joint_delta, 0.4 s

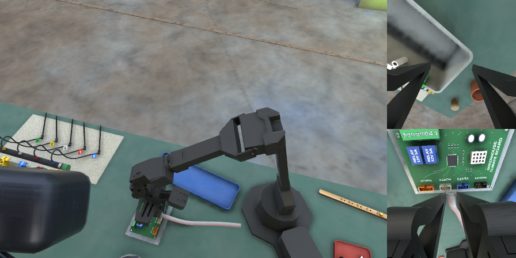R joints 75 16 105 4 70 -163, 138 -119 48, -11 -17 -98, 84 -54 0, 16. L joints -1 -4 99 2 85 1, 395 469 199, -1 -3 -100, -3 100 -3, 66. Camera -248 -122 879, 62 -17 -76, -27 -96 -1

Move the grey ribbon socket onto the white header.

R509507497502492508495
